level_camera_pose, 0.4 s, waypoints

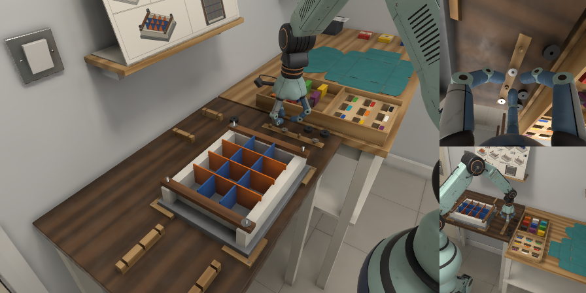R 191 505 781, 0 100 1, 73 0 68, 28, tips 0 -22 132, 19 11 133, -19 11 132. Base. Camera 554, -1 61 79, 100 2 0
R548626445500600501573500568028t500500500i500500500m500500500 B500500500

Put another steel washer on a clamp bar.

R549629446500600501573499568029t500501500
